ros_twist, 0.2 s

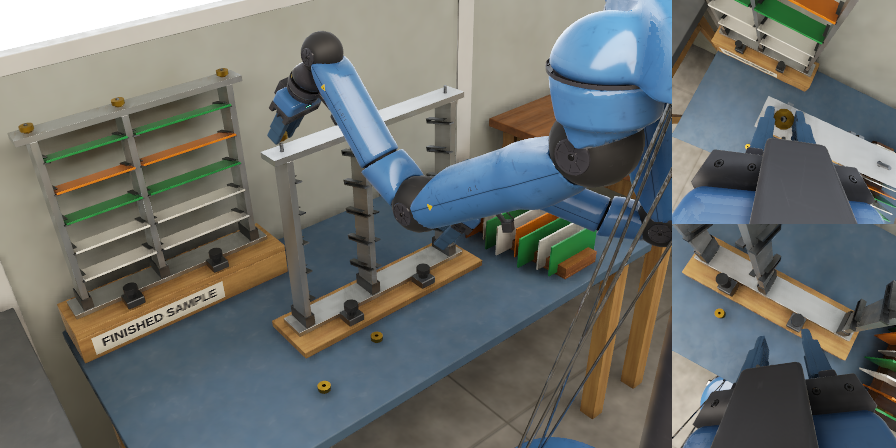R 415 -235 200, 58 -3 -81, 13 -98 13, 48. L 693 -27 516, 56 -15 -82, -26 -97 0, 28. Base. Camera 19 1063 1074, 39 -76 -52, -90 -42 -7

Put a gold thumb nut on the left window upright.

right_twist: {linear: {x: 0.000, y: 0.000, z: 0.000}, angular: {x: 0.00, y: 0.00, z: 0.00}}
right_gripper: {position: 0.049}
left_twist: {linear: {x: 0.002, y: 0.003, z: -0.008}, angular: {x: 0.00, y: 0.05, z: 0.00}}
left_gripper: {position: 0.000}
cmd_vel: {linear: {x: 0.000, y: 0.000}, angular: {z: 0.00}}
